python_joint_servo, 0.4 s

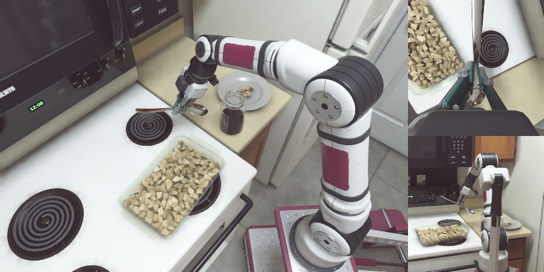R joints 49 18 -3 96 25 52 -88, 699 -390 1105, 41 -2 -91, 35 -92 18, 9. Torso joints 375. Camera 649 207 1780, -3 -58 -81, -100 5 0
arm.servo_j([0.853, 0.309, -0.060, 1.677, 0.428, 0.909, -1.531])
arm.gripper.move(0.009)
torso.move(0.375)

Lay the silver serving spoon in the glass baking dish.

arm.servo_j([0.641, 0.272, -0.042, 1.759, 0.152, 0.920, -1.390])
arm.gripper.move(0.000)
